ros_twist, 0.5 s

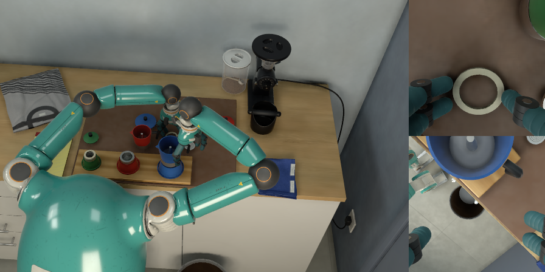R 347 -241 201, 0 0 -100, 87 -50 0, 90, tips 0 -54 146, 12 53 146, -12 53 146. L 544 -118 26, -1 0 -100, -27 -96 0, 47, tips 0 33 145, 12 -31 146, -12 -31 147. Base. Camera -628 -481 1551, 61 12 -78, 24 -97 4

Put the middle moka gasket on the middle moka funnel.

right_twist: {linear: {x: 0.000, y: 0.000, z: 0.000}, angular: {x: 0.00, y: 0.00, z: 0.00}}
right_gripper: {position: 0.058}
right_thumb: {thumb_x: 0.000, thumb_y: 0.028, thumb_z: 0.000}
right_index: {index_x: 0.000, index_y: -0.042, index_z: 0.000}
right_middle: {middle_x: 0.000, middle_y: -0.042, middle_z: 0.000}
left_twist: {linear: {x: 0.000, y: 0.000, z: 0.000}, angular: {x: 0.00, y: 0.00, z: -0.03}}
left_gripper: {position: 0.017}
left_thumb: {thumb_x: 0.000, thumb_y: -0.020, thumb_z: -0.001}
left_index: {index_x: 0.000, index_y: 0.019, index_z: -0.001}
left_middle: {middle_x: 0.000, middle_y: 0.021, middle_z: -0.001}
cmd_vel: {linear: {x: 0.000, y: 0.000}, angular: {z: 0.000}}
